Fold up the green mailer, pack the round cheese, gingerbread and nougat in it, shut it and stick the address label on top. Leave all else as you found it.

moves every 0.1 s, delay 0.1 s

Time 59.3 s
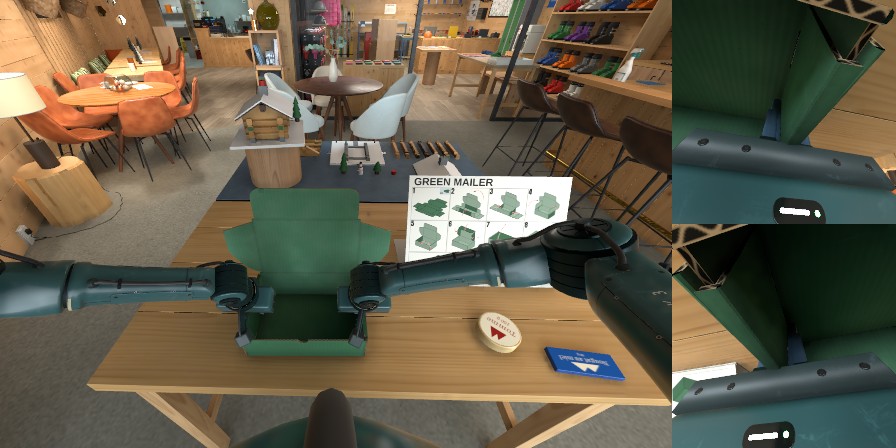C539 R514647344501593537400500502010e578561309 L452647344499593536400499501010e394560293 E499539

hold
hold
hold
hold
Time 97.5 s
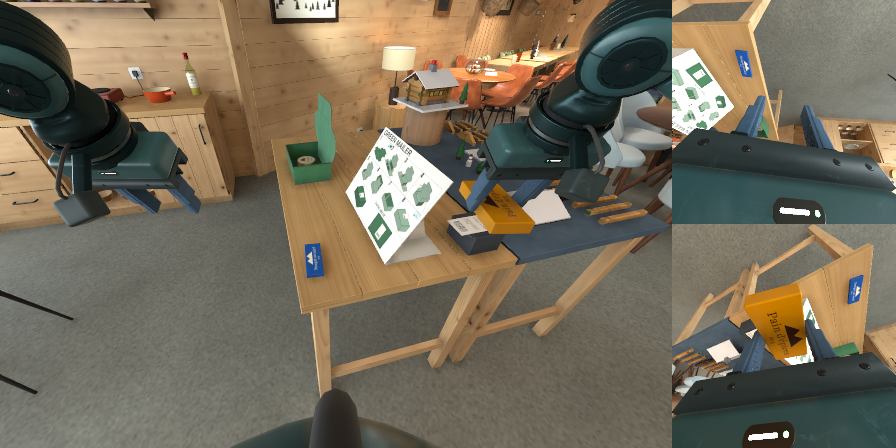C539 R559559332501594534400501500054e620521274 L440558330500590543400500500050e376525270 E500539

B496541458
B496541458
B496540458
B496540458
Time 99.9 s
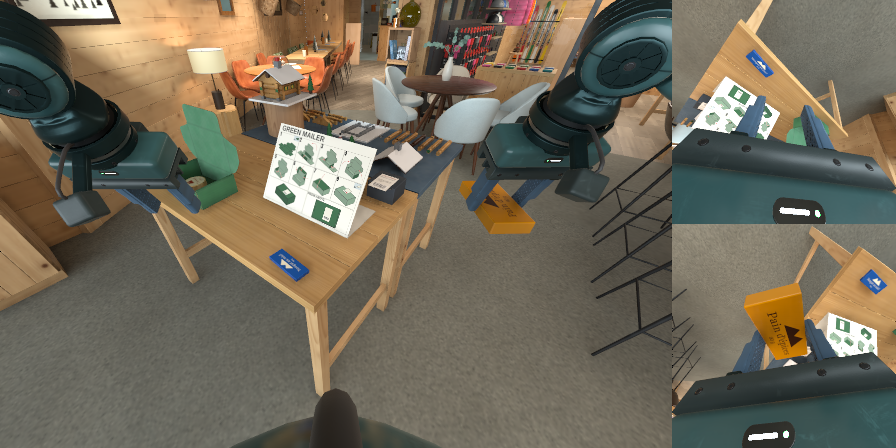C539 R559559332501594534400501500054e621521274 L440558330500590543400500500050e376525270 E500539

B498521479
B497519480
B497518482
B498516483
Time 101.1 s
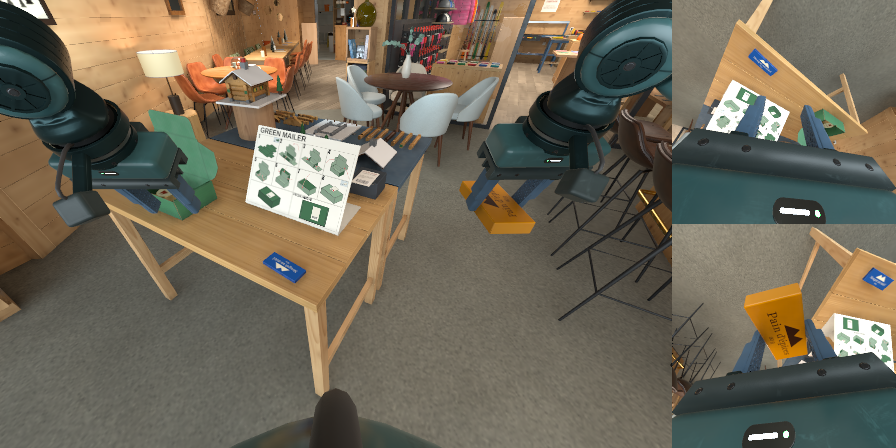C539 R559559332501594534400501500054e620521274 L440558330500590543400500500050e376525270 E500539

hold
B500501500
B500502500
B501504499
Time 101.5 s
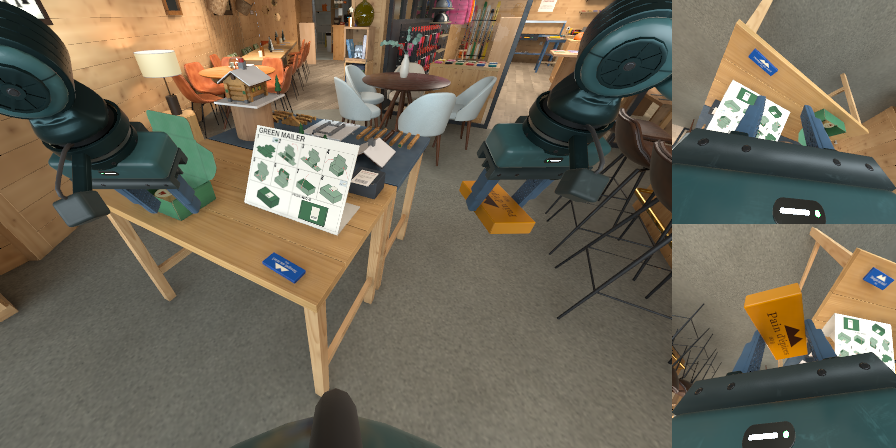C539 R559559332501594534400501500054e620521274 L440558330500590543400500500050e376525270 E500539

B502505498
B503507498
B503508497
B503510496
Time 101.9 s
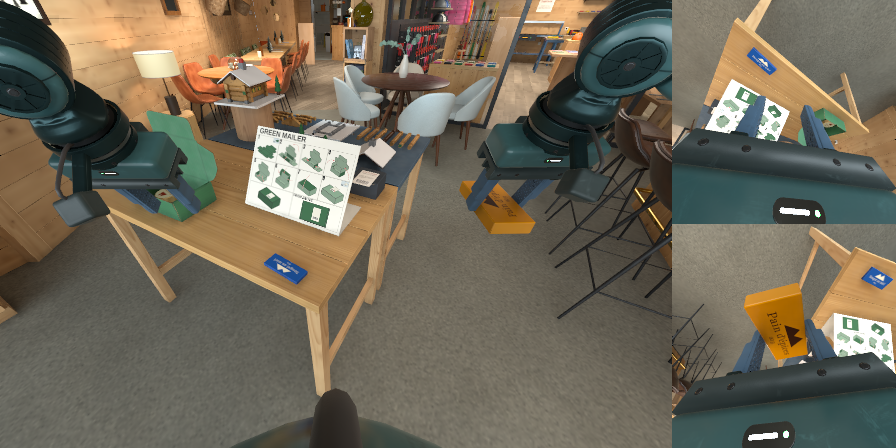C539 R559559332501594534400501500054e620521274 L440558330500590543400500500050e376525270 E500539

B504512496
B505513496
B505515495
B505516495
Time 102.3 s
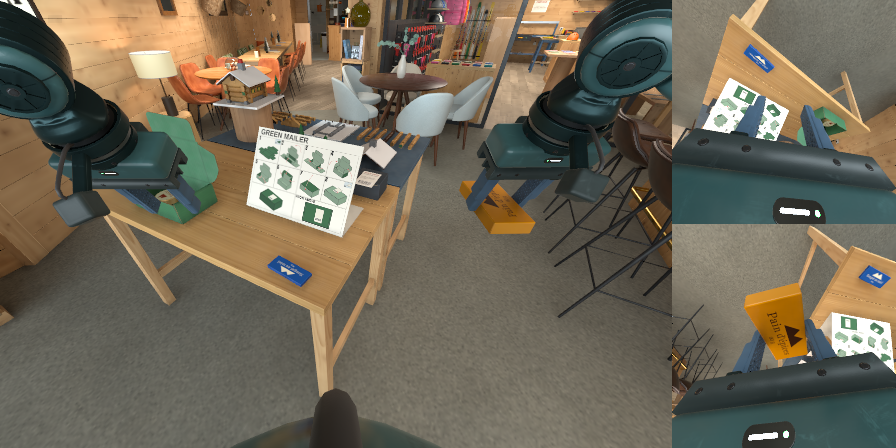C539 R559559332501594534400501500054e620521274 L440558330500590543400500500050e376525270 E500539

B506518494
B507519493
B507521493
B508522493
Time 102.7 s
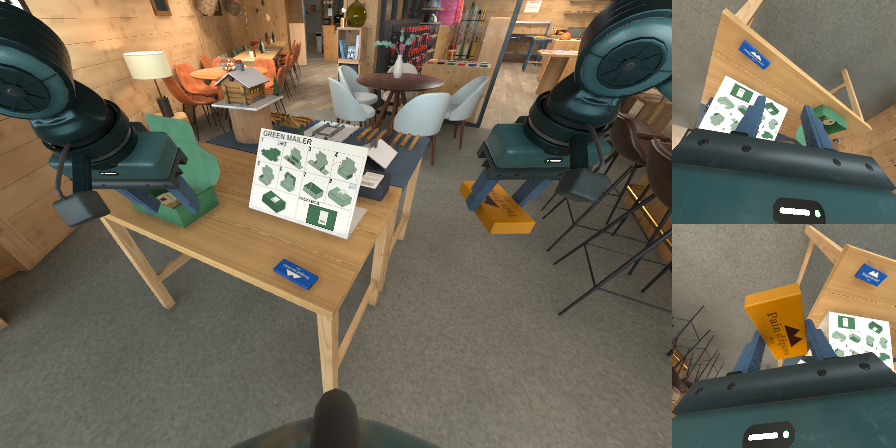C539 R559559332501594534400501500054e620521274 L440558330500590543400500500050e376525270 E500539

B508523492
B509525491
B509526491
B510527491
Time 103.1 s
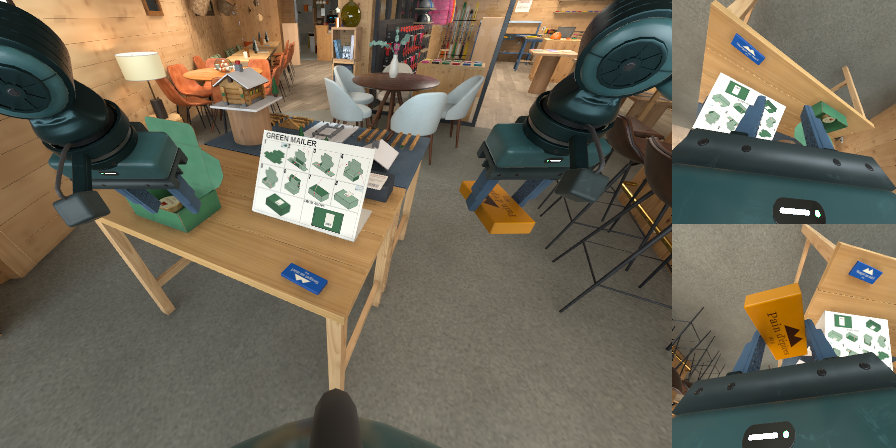C539 R559559332501594534400501500054e620521274 L440558330500590543400500500050e376525270 E500539

B510529491
B511530490
B511531489
B511532489
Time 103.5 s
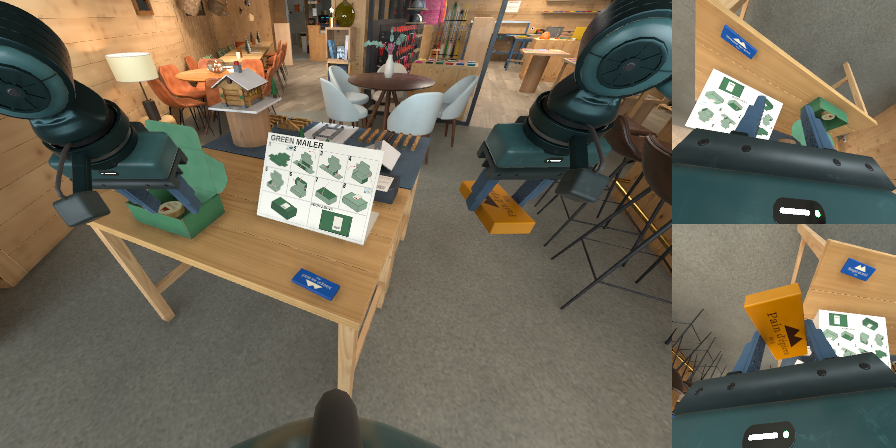C539 R559559332501594534400501500054e621521274 L440558330500590543400500500050e376525270 E500539

B511533489
B512533489
B513535488
B513536488
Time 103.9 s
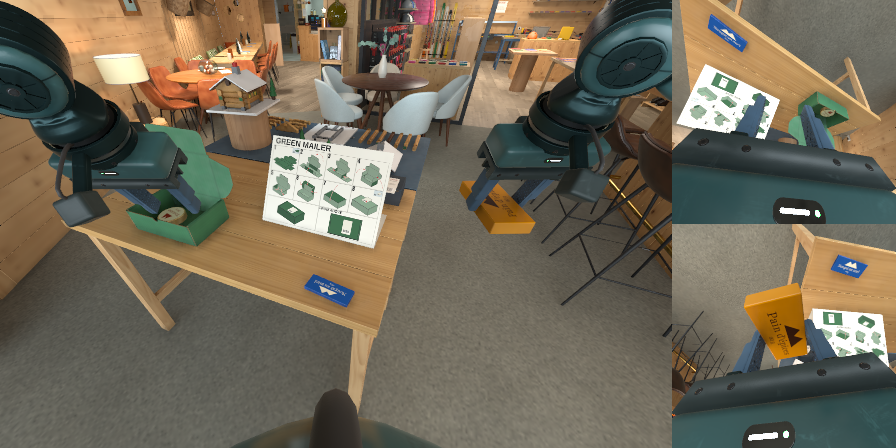C539 R559559332501594534400501500054e620521274 L440558330500590543400500500050e376525270 E500539

B513536488
B513537487
B513537487
B513538487
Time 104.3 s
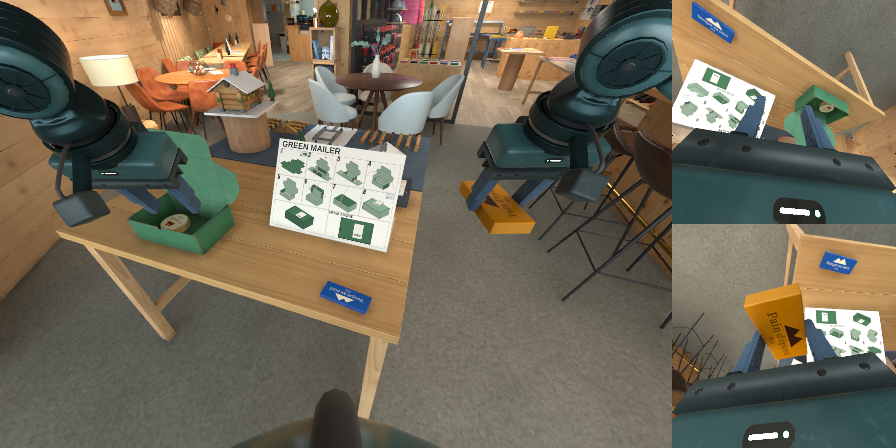C539 R559559332501594534400501500054e620521274 L440558330500590543400500500050e376525270 E500539

B514539487
B514539487
B514539487
B514540487
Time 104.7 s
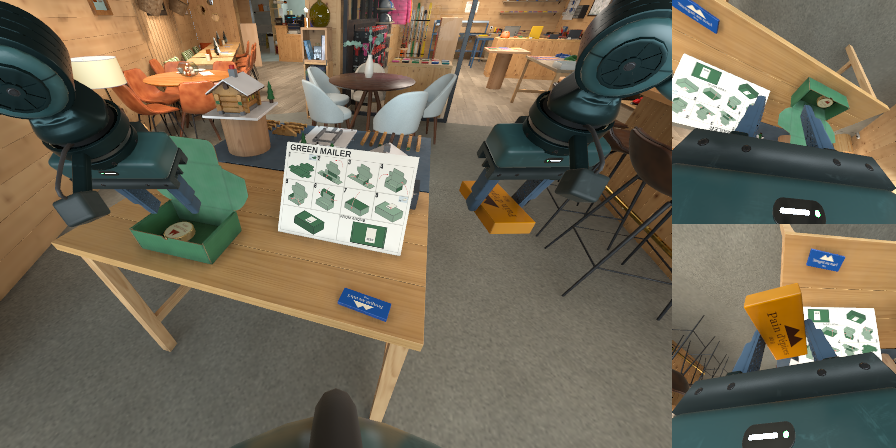C539 R559559332501594534400501500054e620521274 L440558330500590543400500500050e376525270 E500539

B515540486
B515540486
B514540486
B514541487
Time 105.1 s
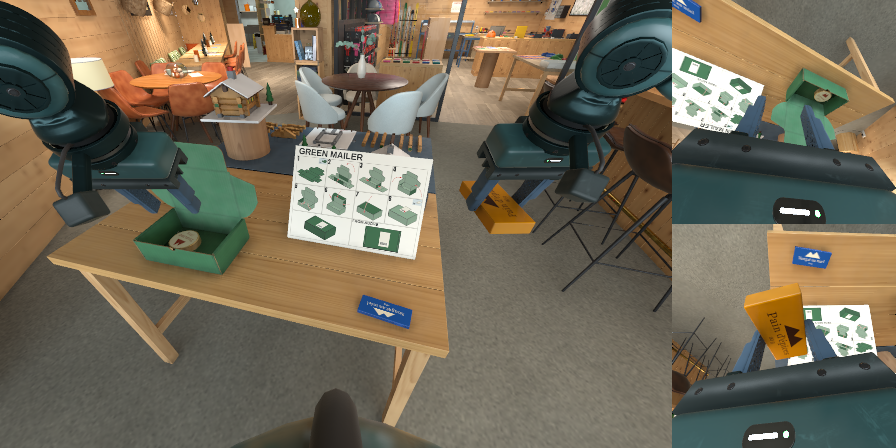C539 R559559332501594534400501500054e620521274 L440558330500590543400500500050e376525270 E500539

B514540487
B515540486
B515540486
B514540487
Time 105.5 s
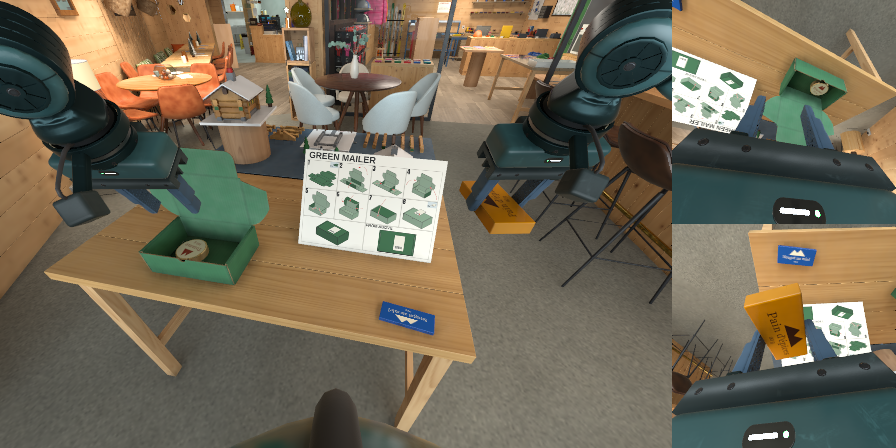C539 R559559332501594534400501500054e620521274 L440558330500590543400500500050e376525270 E500539

B514540487
B514539486
B514539486
B514539487
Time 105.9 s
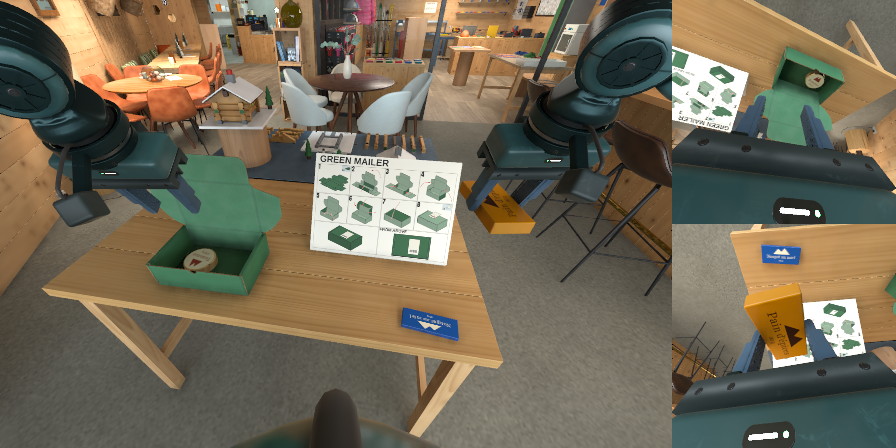C539 R559559332501594534400501500054e620521274 L440558330500590543400500500050e376525270 E500539

B513538488
B513537488
B513536487
B513536487
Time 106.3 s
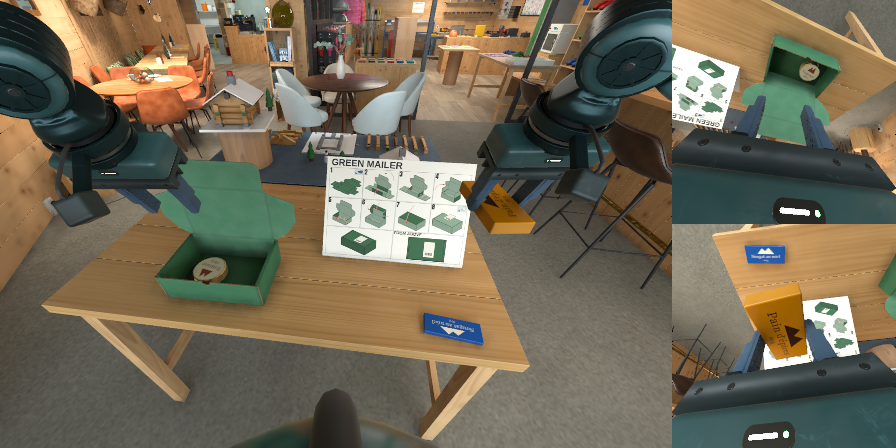C539 R559559332501594534400501500054e621521274 L440558330500590543400500500050e376525270 E500539

B513535488
B512534489
B512533489
B511533489
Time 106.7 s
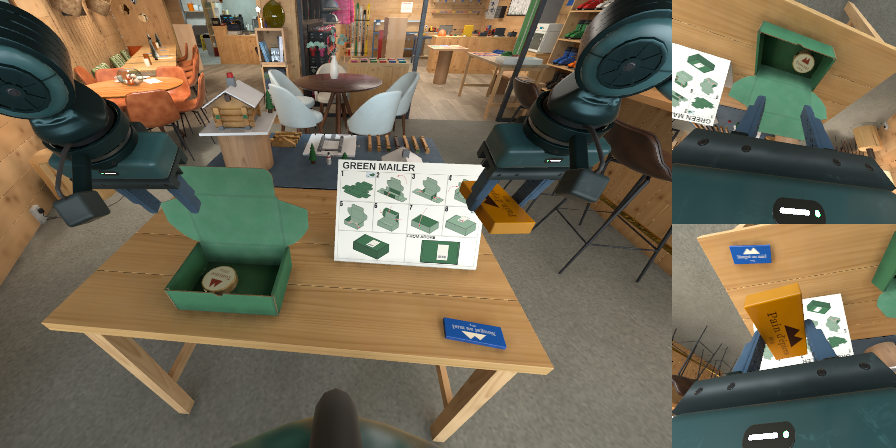C539 R559559332501594534400501500054e621521274 L440558330500590543400500500050e376525270 E500539

B511532489
B511530490
B510529490
B510528491
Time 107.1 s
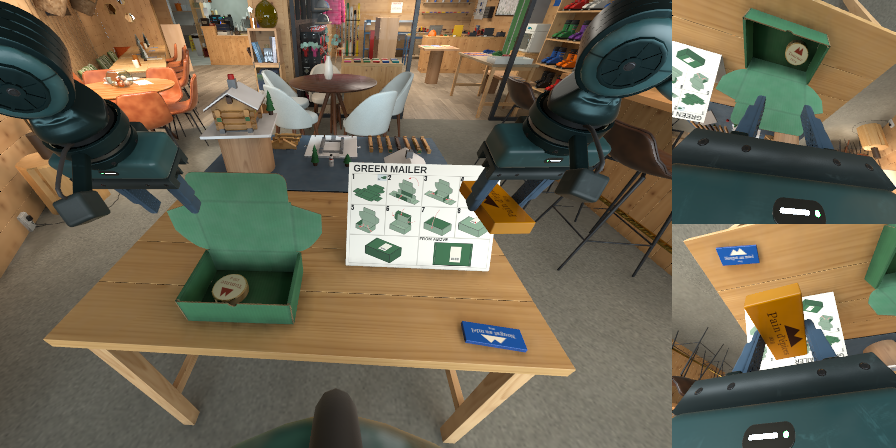C539 R559559332501594534400501500054e620521274 L440558330500590543400500500050e376525270 E500539

B510527491
B509525491
B508524492
B508523493
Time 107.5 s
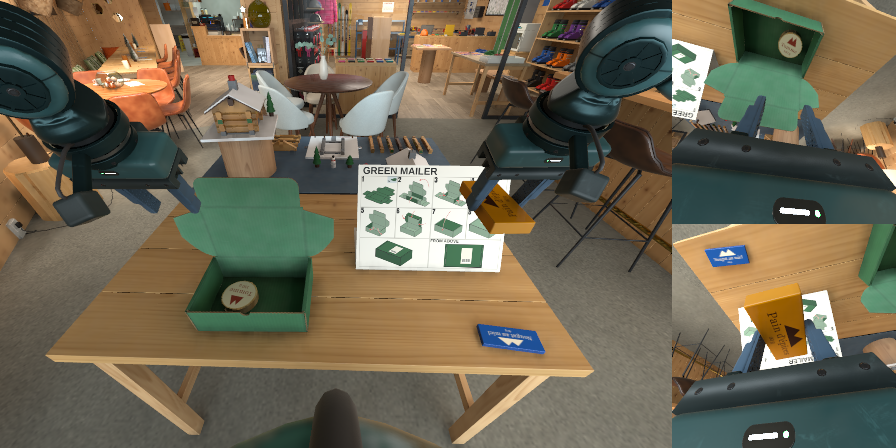C539 R559559332501594534400501500054e620521274 L440558330500590543400500500050e376525270 E500539

B507521493
B507519493
B507518493
B506517494
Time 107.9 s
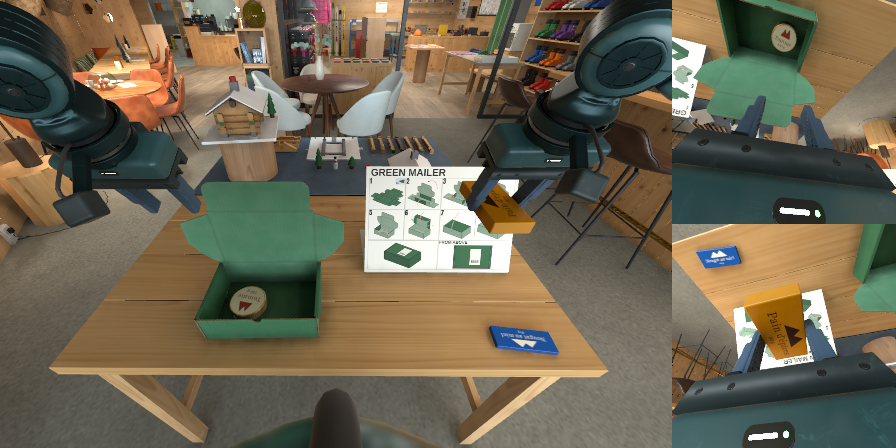C539 R559559332501594534400501500054e620521274 L440558330500590543400500500050e376525270 E500539

B505516495
B505514496
B504512496
B504511496
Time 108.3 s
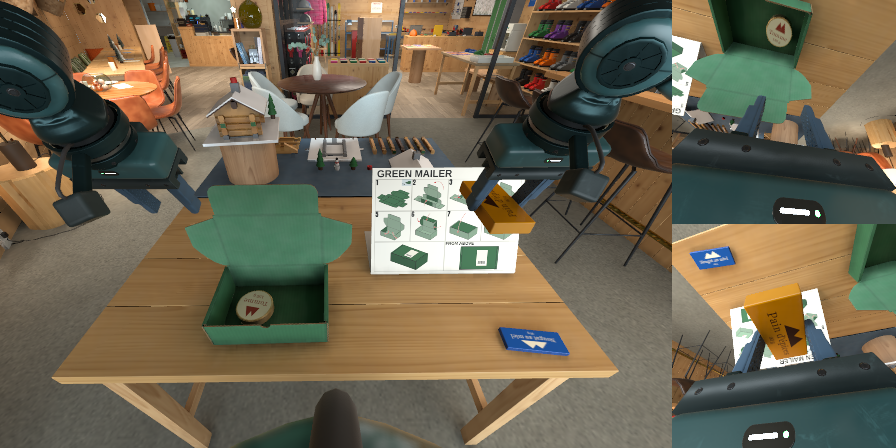C539 R559559332501594534400501500054e621521274 L440558330500590543400500500050e376525270 E500539

B503509497
B503507498
B502506498
B501504498
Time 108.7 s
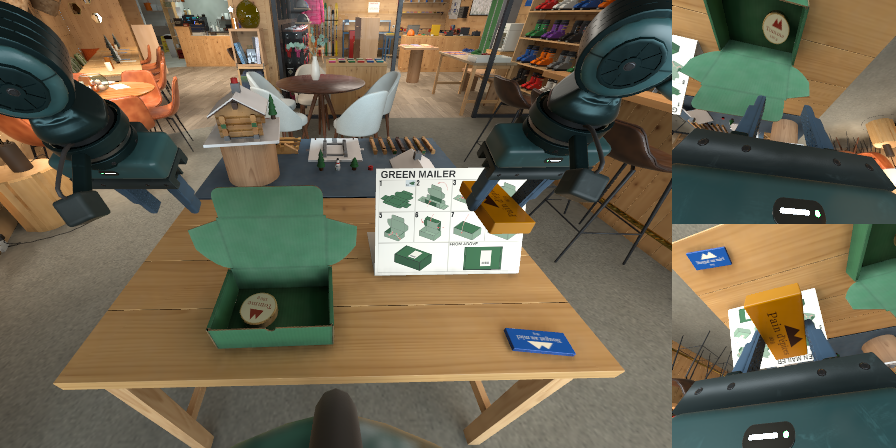C539 R559559332501594534400501500054e620521274 L440558330500590543400500500050e376525270 E500539

B501503499
hold
hold
hold
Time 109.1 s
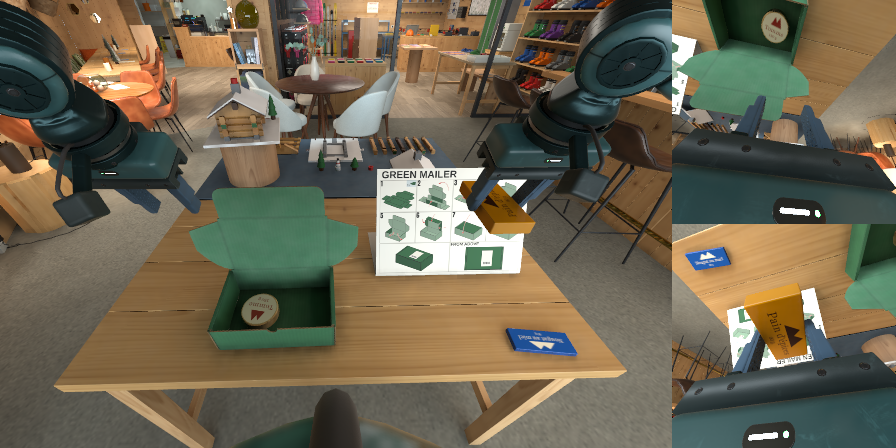C539 R559559332501594534400501500054e621521274 L440558330500590543400500500050e376525270 E500539

hold
hold
R497503500
R483520501
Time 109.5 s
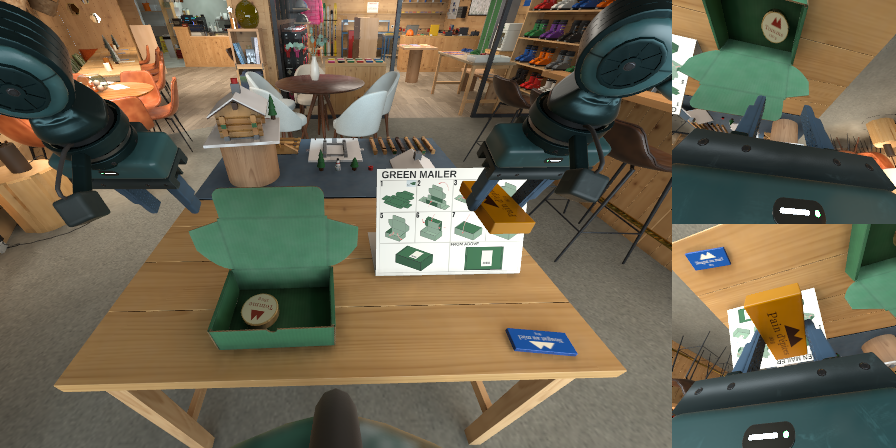C539 R559559332501594534400501500054e620521274 L440558330500590543400500500050e376525270 E500539

R467538503500499500500
R460545504
R459546503500499500500
R459546502e471509533
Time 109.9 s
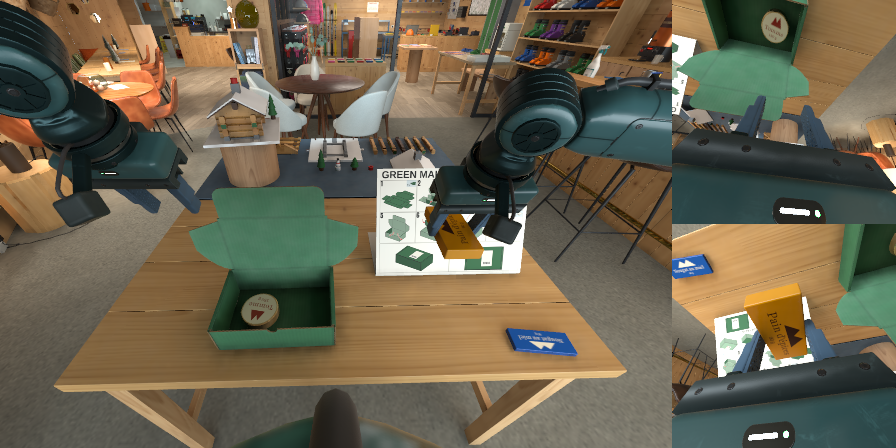C539 R543577333500594534400501499054e612524286 L440558330500590543400500500050e376525270 E500539

R459546503501499500500e469510532
R458545504e464514532
R456543504500499501500e462517530
R453539506500499501500e457518528
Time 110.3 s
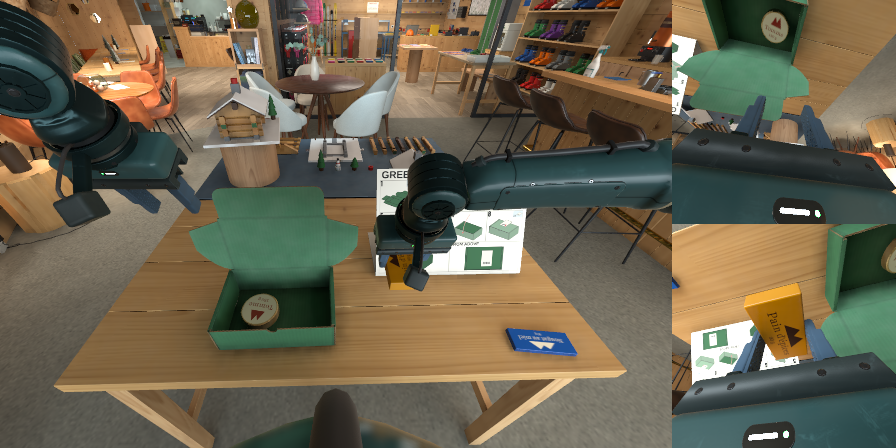C539 R524597335499594534400500497054e596530301 L440558330500590543400500500050e376525270 E500539

R451535507501499500500
R447529508
R445524510
R442520511e443514512
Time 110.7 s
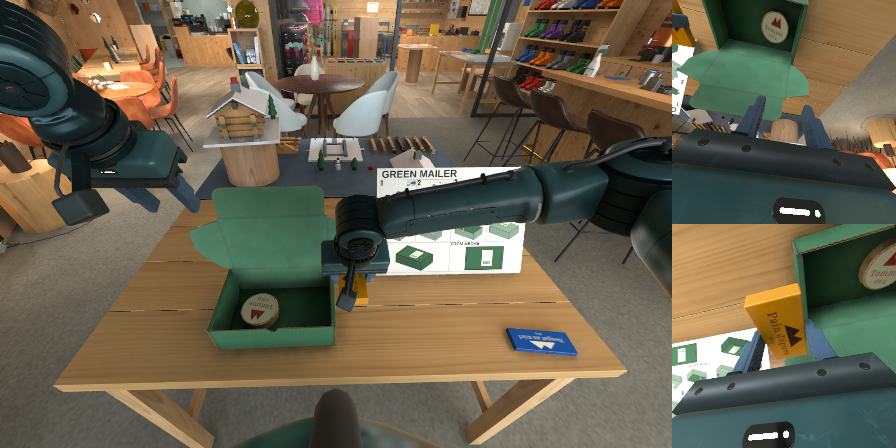C539 R501611338499594534400501497054e573539310 L440558330500590543400500500050e376525270 E500539

R443517511
R450521511
R461529510
R478538508
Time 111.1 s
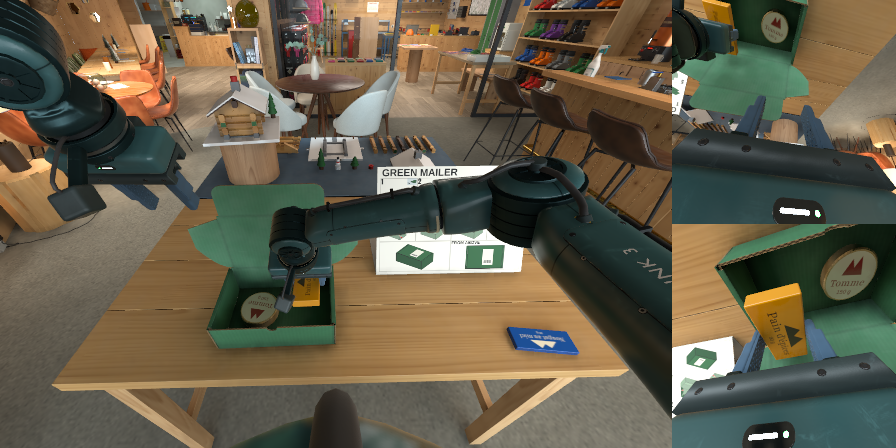C539 R480621342500594533400501497054e550546312 L440557330500590543400500500050e376524270 E500539

R493542507e487524495
R500544506e490523495
R500542504
R500532503
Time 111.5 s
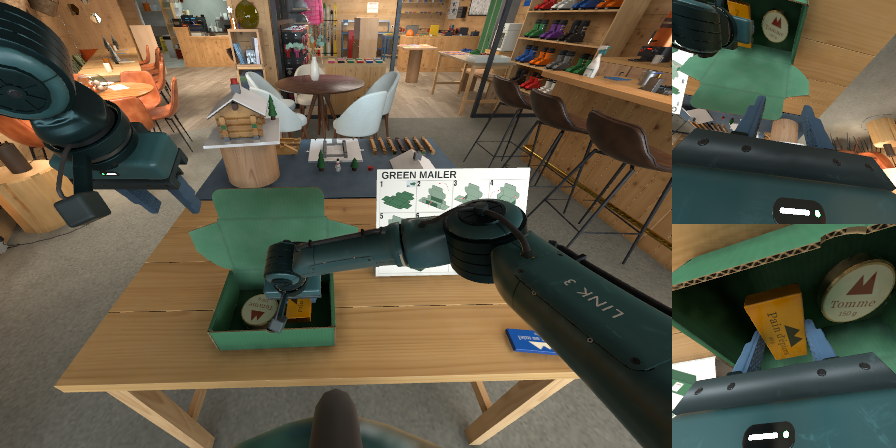C539 R477641344499594534400500497054e544558309 L440558330500590543400500500050e376525270 E500539

R501520502501500500513
R501509501
hold
R500500500
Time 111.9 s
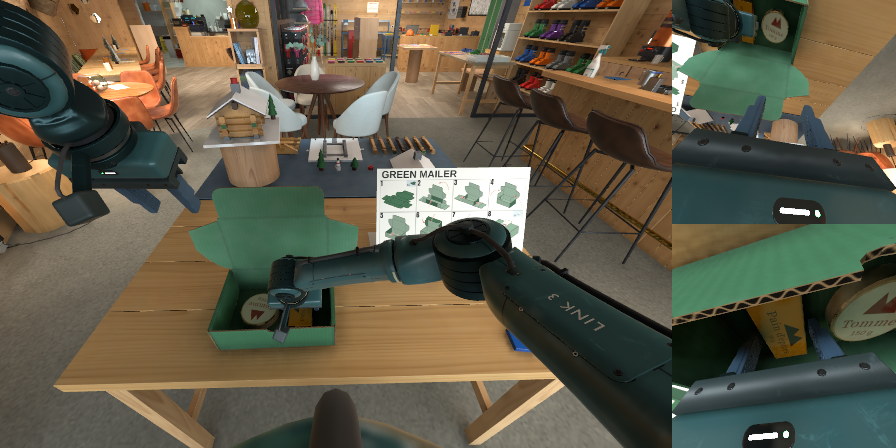C539 R477646344499594534400500497067e543562308 L440558330500590543400500500050e376525270 E500539

hold
hold
R501474491 L483516504496500500500
R503449481500499500511e518467509 L465531508491499500500
R509444478499498500500e523461509 L458536510490499499500
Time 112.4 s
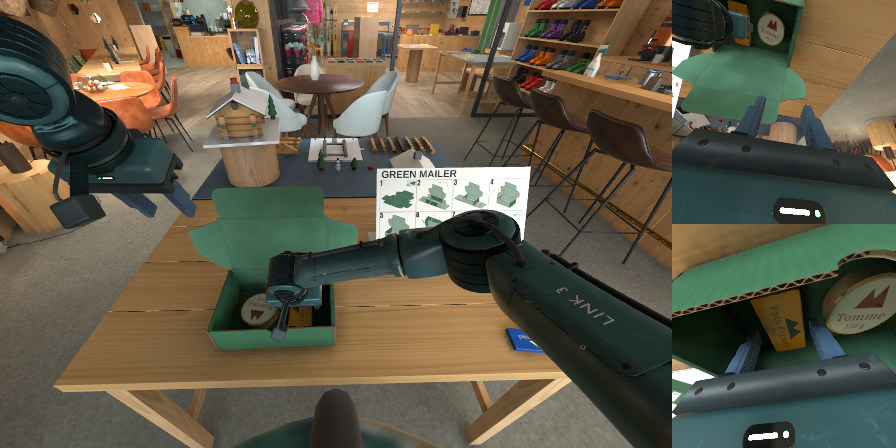C539 R478635340499594535400500496071e547555310 L432565332499593537400500499050e374529267 E500539

R520451479499496499500e531466506 L458536510490499499500
R540470486498490498500e546473503 L458537509490499500500
R557488492497483498500 L459536510490499500500e496511494
R564498494496481498500 L460535510490498500500e498507498
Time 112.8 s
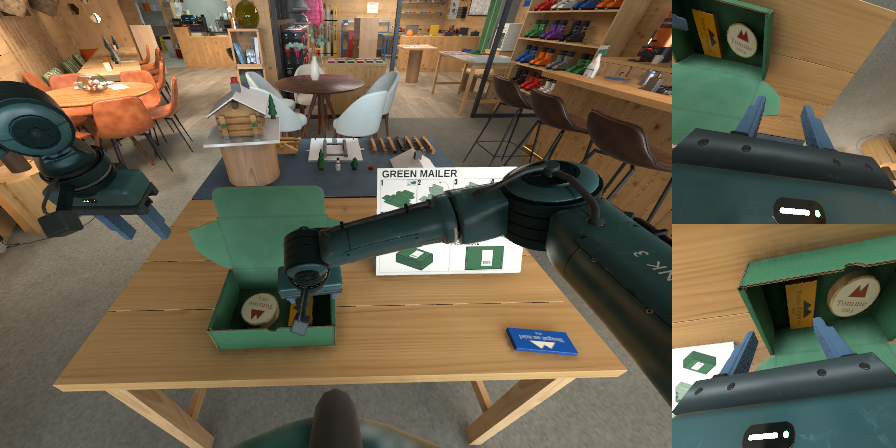C539 R494621334495594532402501481078e567542312 L414580336500597522400501498050e371535263 E500539

R566500495496481498500 L462532509491498501500e500505502
R566502494496481498500 L476522505e501505503
R564499495497481498500 L493507502499500500500
R565500495497481498500
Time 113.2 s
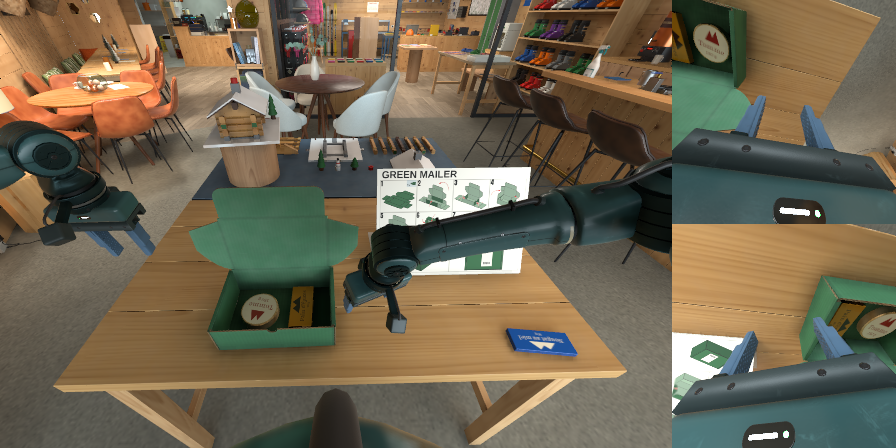C539 R522621332489596526412502453078e596538302 L403591339500599514400500496050e371537263 E500539

R564500495497481499500
R564500495497481499500
R564500494497481498500e541497456
R564500494497481498500e535497456
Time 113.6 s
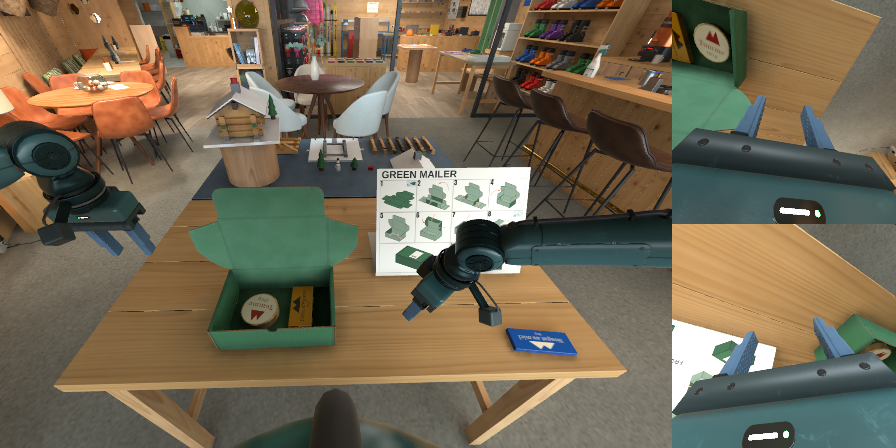C539 R551621330484597519429502430078e618537283 L403590339500599514400500496050e371537263 E500539

R563499495498481498500
R564500495498481498500
R565500495497480498500
R563502495497479498500
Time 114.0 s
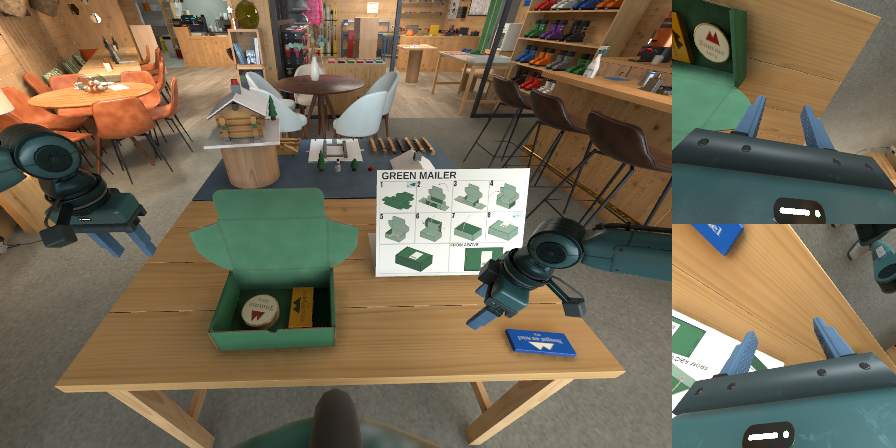C539 R579622327483598510452501412078e628539265 L403591339500599514400500496050e371537263 E500539

R563506495498479499500
R560514495499482499500
R559521495500485499500
R556524495501486500500
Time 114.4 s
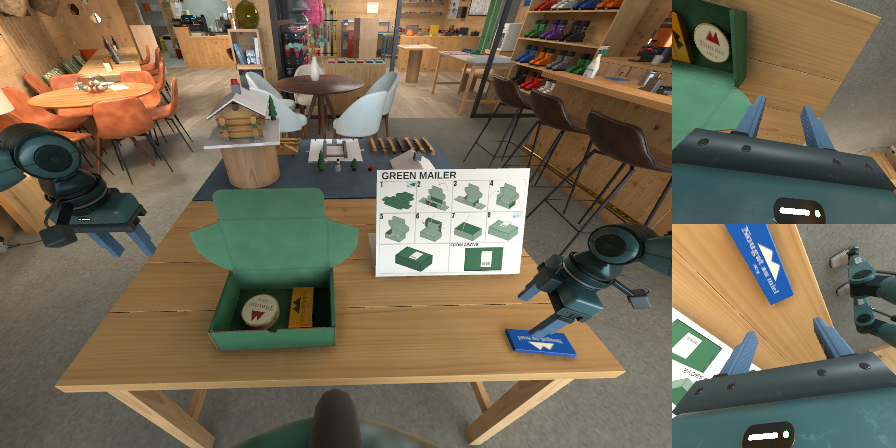C539 R607627325482598503477499403078e631543257 L403591339500599514400500496050e371537263 E500539

R549523495501488500500
R531516497501492499500
R514508499500495499500
R505503500
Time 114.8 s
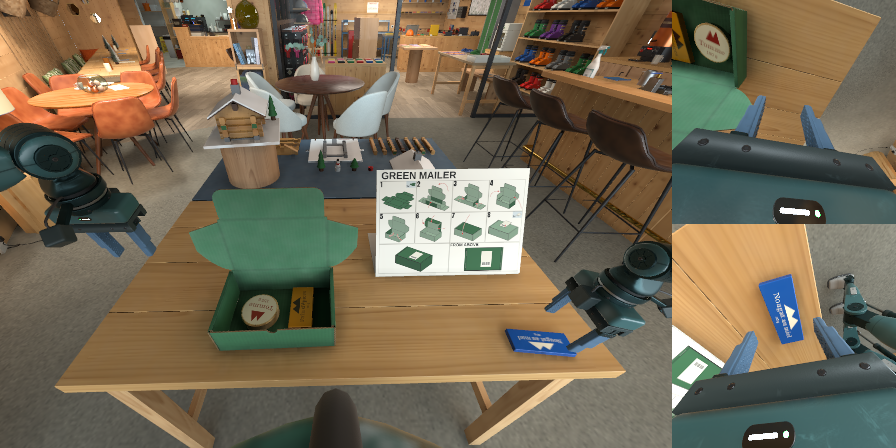C539 R622635323482598501490500400078e631545257 L403591339500599514400500496050e371537263 E500539

hold
hold
hold
R493517500501500499500
R488533500501499499500
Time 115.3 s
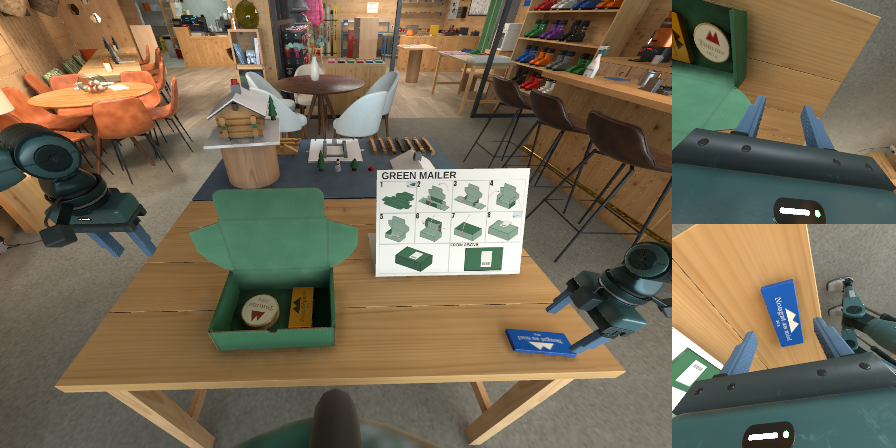C539 R622636323482598502490500400078e631545258 L403591339500599514400500496050e371537263 E500539

R489535500 L500500500
R494527501500500500466
R498514500
R499504500
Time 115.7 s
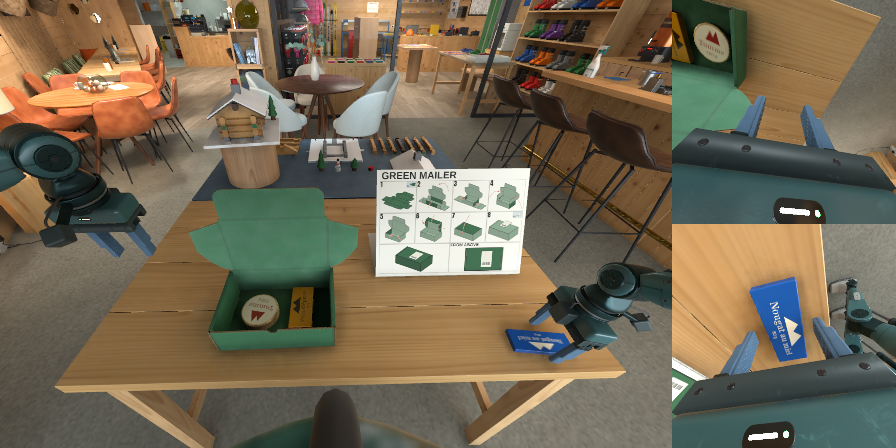C539 R618649323483598501491500400068e629549263 L403591339500599514400500496050e371537263 E500539

hold
R500500500
hold
R500500500500500500492
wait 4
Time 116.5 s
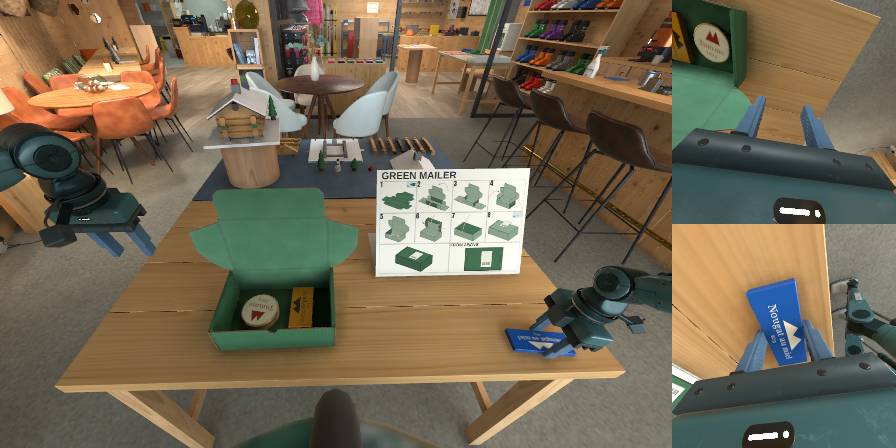C539 R618649323483598502491500400049e629549263 L403591339500599514400500496050e371537263 E500539

R500481500
R496462500500502500500
R479453502500507500500
R461456503499512500500e504486490 Le501500500
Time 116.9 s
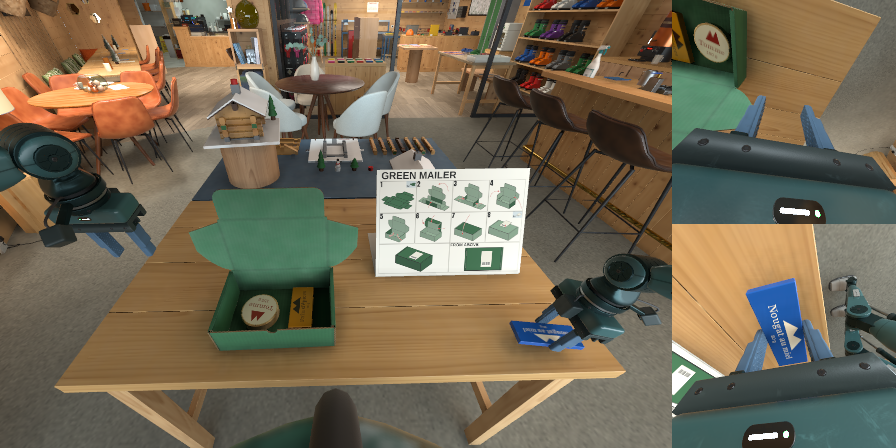C539 R614636324483599503486501401049e631545257 L403591339500599514400500496050e371537263 E500539

R451461505499513500500e500488500
R446467506500513500500e498491506
R443479507500517501500e494492517
R440490509499521501500
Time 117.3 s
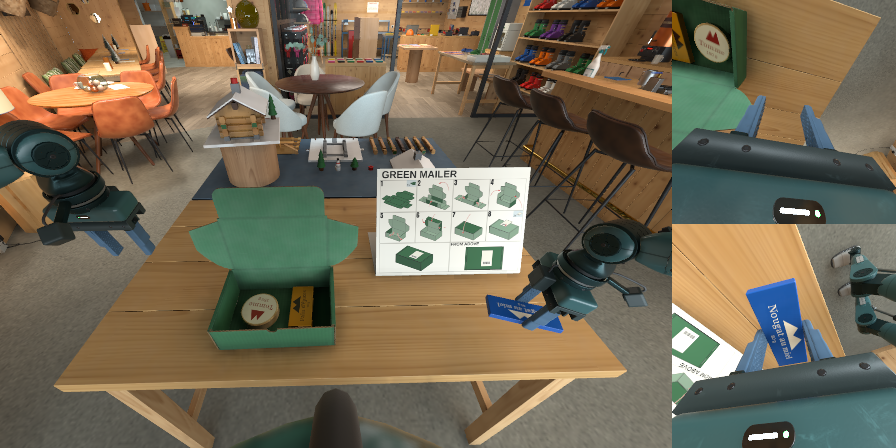C539 R590621327484598507464501407049e630540260 L403590339500599514400500496050e371536263 E500539

R438496510499521500500
R437499509500519500500
R437500509500519500500
R437500509500519500500e469495545
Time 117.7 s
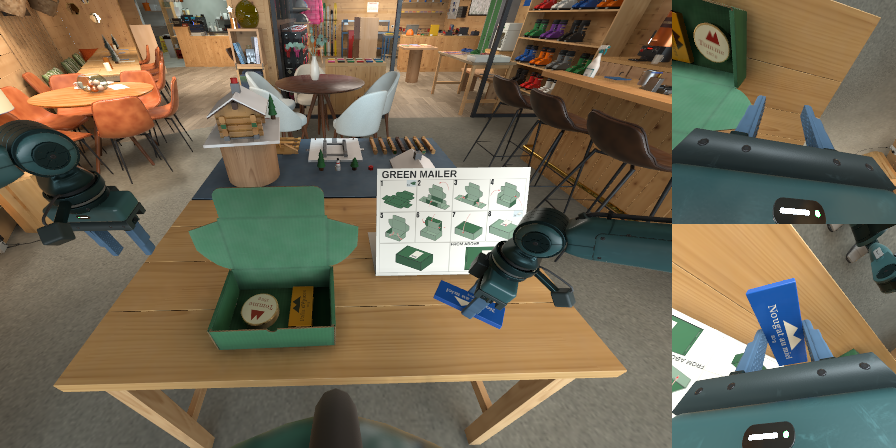C539 R563620331487599511438500421049e621538278 L403590339500599514400500496050e371536263 E500539

R437499510501519500500e463495545
R436499510501519500500e457498544
R438500509500519500500e453500540
R437500509500519500500e448502537
